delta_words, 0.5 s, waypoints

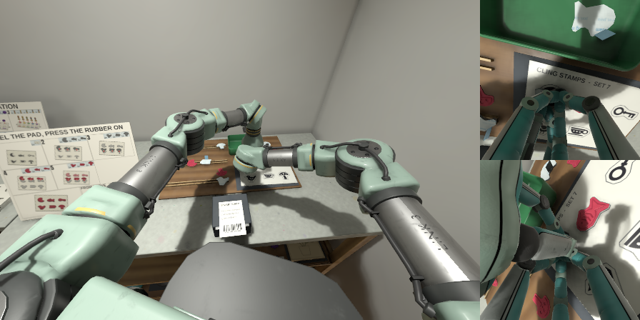R 31 503 526, 3 74 67, 12 66 -74, 0, tips 0 -8 146, 7 3 146, -3 4 145. L 54 506 557, 0 100 1, 65 -1 76, 0, tips 0 5 146, 4 -4 146, -6 -4 147. Base. Camera 539, 0 67 74, 100 0 0

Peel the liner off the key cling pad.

R up 10 tipaway 0 open 26t500522485i474485477m525484477 L down 14 near 2 tipaway 0 open 33t500477485i471518476m530518474 B500500500
